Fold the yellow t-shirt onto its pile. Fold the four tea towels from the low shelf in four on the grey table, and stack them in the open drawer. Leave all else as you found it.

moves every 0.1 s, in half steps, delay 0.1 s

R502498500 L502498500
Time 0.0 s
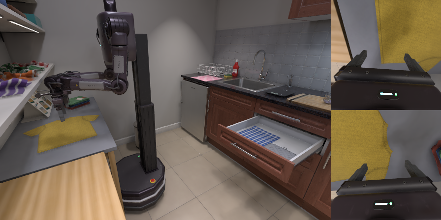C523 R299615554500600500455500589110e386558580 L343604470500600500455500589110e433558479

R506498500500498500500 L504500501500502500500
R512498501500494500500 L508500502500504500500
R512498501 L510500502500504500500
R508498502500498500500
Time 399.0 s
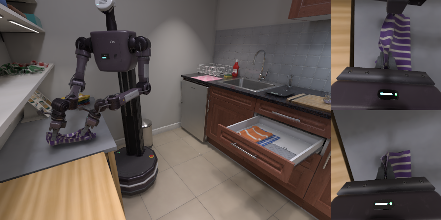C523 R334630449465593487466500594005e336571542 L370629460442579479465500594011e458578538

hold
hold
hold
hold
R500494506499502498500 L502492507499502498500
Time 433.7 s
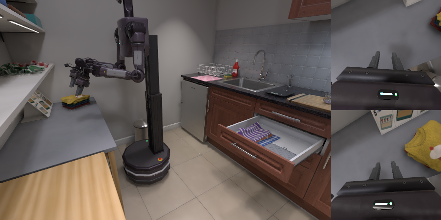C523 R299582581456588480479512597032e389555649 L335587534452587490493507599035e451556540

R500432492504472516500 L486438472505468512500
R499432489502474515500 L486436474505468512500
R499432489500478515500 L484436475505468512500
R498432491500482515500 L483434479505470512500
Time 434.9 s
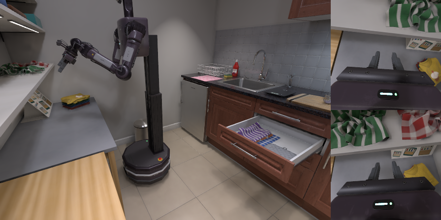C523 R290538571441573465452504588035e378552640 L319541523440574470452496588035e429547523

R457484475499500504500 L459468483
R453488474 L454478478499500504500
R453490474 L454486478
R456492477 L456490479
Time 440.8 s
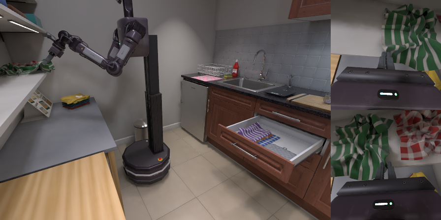C523 R278529566439571464452504588009e367545631 L306529515437571468452496588002e415541524

R553476528 L558476517
R555478528 L557480519
R553484528 L557484519
R549488525 L555490518
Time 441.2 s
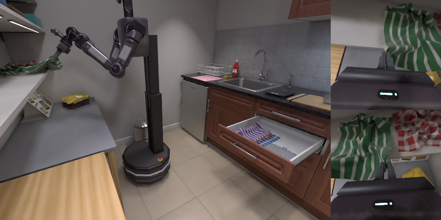C523 R289524573439570464452504588009e374548631 L318524519437571468452497588002e421543521

R540492520 L544494513
R527494515 L531498510
R515498508 L515498506
hold
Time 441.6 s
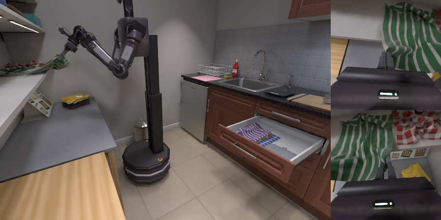C523 R297522577439571464452504588009e379550632 L327522522437571468452497588002e426544519

hold
hold
hold
hold
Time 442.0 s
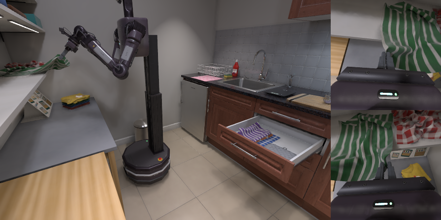C523 R297522577439571464452504588009e379551632 L327522522437571468452497588002e426544519

hold
R504498501 L503498503
hold
hold
hold
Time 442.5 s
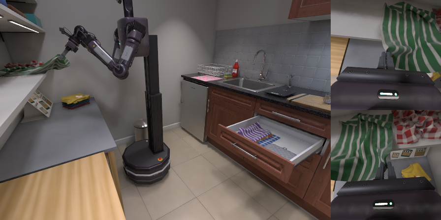C523 R298522577439571464452504588009e379551632 L328522522437571468452497588002e426544519

hold
B499501500
B494505500
B487512501
B479519502
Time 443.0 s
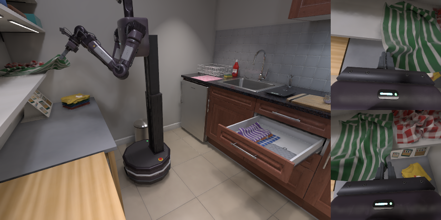C523 R299523577439571464452504588009e381551632 L329523522437571468452497588002e427544519

B472525502
B466530502
B461535503
B457539504
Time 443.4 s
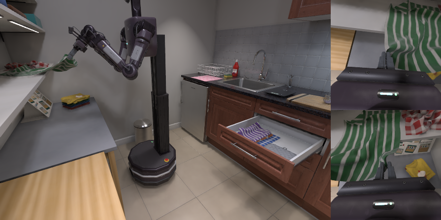C523 R318522571439571464452504587009e396551628 L348522517437571468451497587002e443545515

B454542504
B453543503
B452544503
B452543504
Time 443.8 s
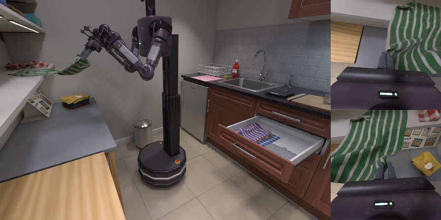C523 R345522562440571463451504587009e422551620 L376522508437571467451497587002e470544507

B453542504
B456540504
B460536503
B464532502
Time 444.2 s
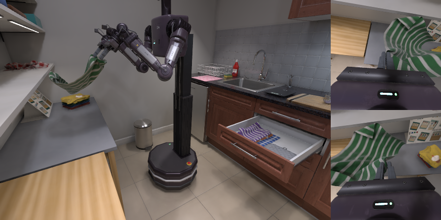C523 R373522554440571462450503586009e449551612 L404522499438571466450496586002e499544500

B470527502
B477521502
B484514501
B491508501
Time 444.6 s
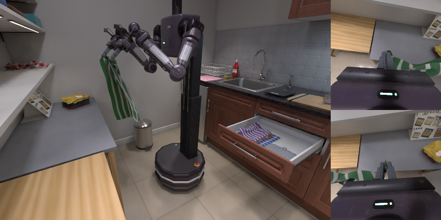C523 R389522549440571462449503586009e467550607 L421522495438571466449496586002e517544496

hold
hold
hold
hold
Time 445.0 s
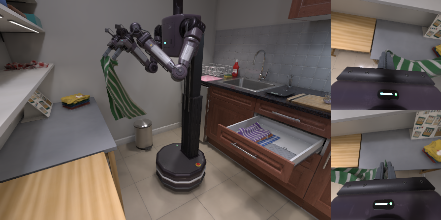C523 R390523548441571462449504586009e470550606 L422522495438571466449497586002e520544495

hold
hold
hold
hold
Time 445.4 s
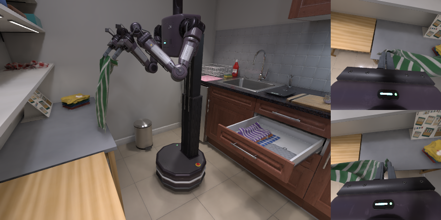C523 R391522548440571462449504586009e470551606 L423522495438571466449496586002e520544495

hold
hold
hold
hold
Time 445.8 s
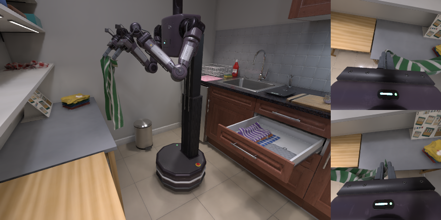C523 R390522548441571462449504586009e470551606 L422522495438571466449497586002e520544495

hold
hold
hold
hold
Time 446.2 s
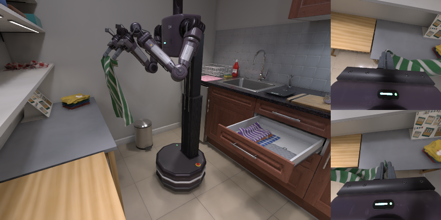C523 R390522548441571462449504586009e470551606 L422522495438571466449497586002e520544495

hold
hold
hold
hold
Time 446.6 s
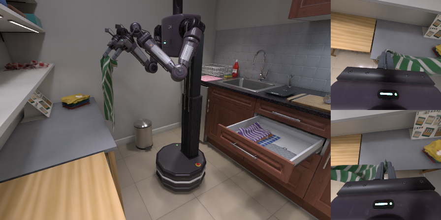C523 R390522548441571462449504586009e470551606 L422522495438571466449497586002e520544495

hold
hold
hold
hold
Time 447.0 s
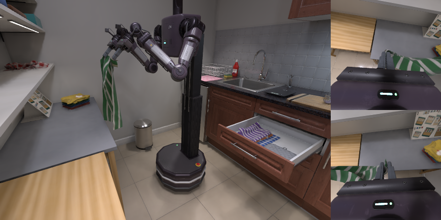C523 R390522548441571462449504586009e470551606 L422522495438571466449497586002e520544495

hold
hold
hold
hold
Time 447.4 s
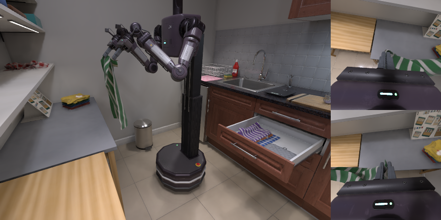C523 R390522548441571462449504586009e470551606 L422522495438571466449497586002e520544495

hold
hold
hold
hold
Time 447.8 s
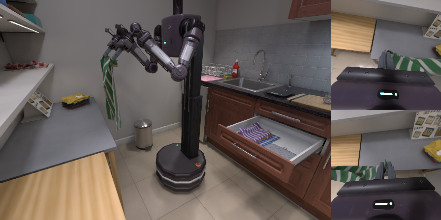C523 R390522548441571462449504586009e470551606 L422522495438571466449497586002e520544495

hold
hold
hold
hold
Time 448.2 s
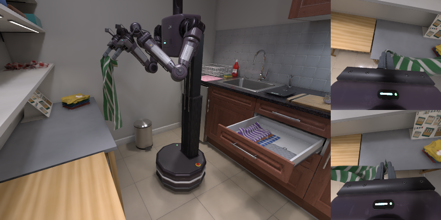C523 R390522548441571462449504586009e470551606 L422522495438571466449497586002e520544495

hold
hold
hold
hold
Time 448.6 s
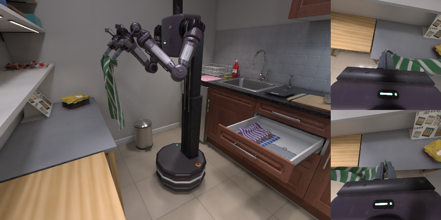C523 R390522548441571462449504586009e470551606 L422522495438571466449497586002e520544495

hold
hold
hold
hold
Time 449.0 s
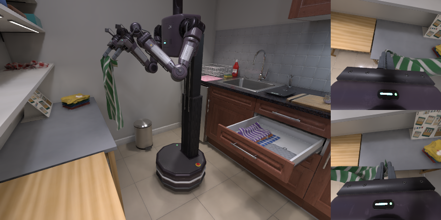C523 R390522548441571462449504586009e470551606 L422522495438571466449497586002e520544495

hold
hold
hold
hold
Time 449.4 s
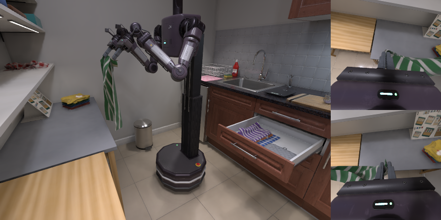C523 R390522548441571462449504586009e470551606 L422522495438571466449497586002e520544495

hold
hold
hold
hold
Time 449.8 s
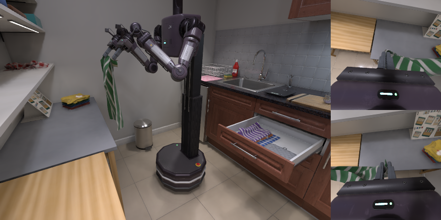C523 R390522548441571462449504586009e470551606 L422522495438571466449497586002e520544495

hold
hold
hold
hold
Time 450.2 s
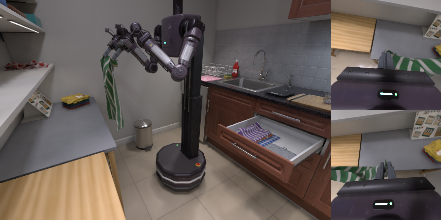C523 R390522548441571462449504586009e470551606 L422522495438571466449497586002e520544495

hold
hold
hold
hold
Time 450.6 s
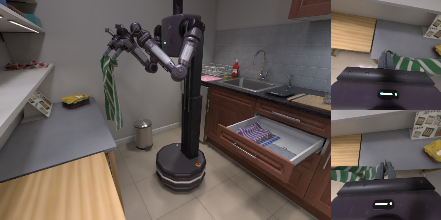C523 R390522548441571462449504586009e470551606 L422522495438571466449497586002e520544495

hold
hold
hold
hold
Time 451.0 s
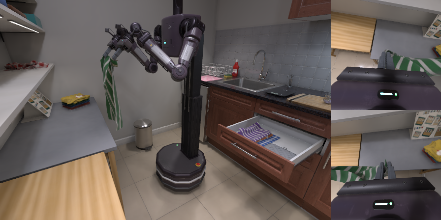C523 R390522548441571462449504586009e470551606 L422522495438571466449497586002e520544495

hold
hold
hold
hold
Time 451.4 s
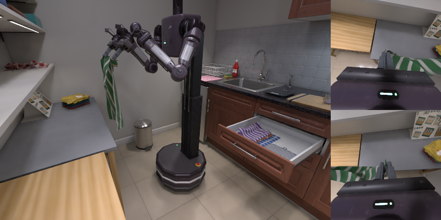C523 R390522548441571462449504586009e470551606 L422522495438571466449497586002e520544495

hold
hold
hold
hold
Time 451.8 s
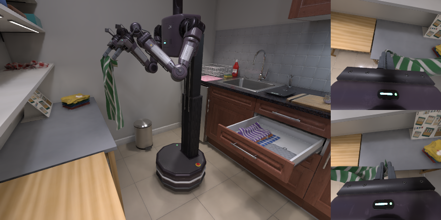C523 R390522548441571462449504586009e470551606 L422522495438571466449497586002e520544495

hold
hold
hold
hold
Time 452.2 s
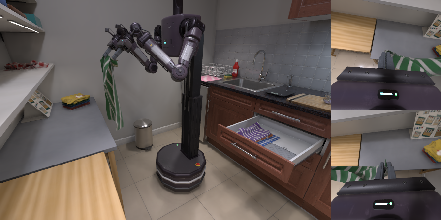C523 R390522548441571462449504586009e470551606 L422522495438571466449497586002e520544495

hold
hold
hold
hold
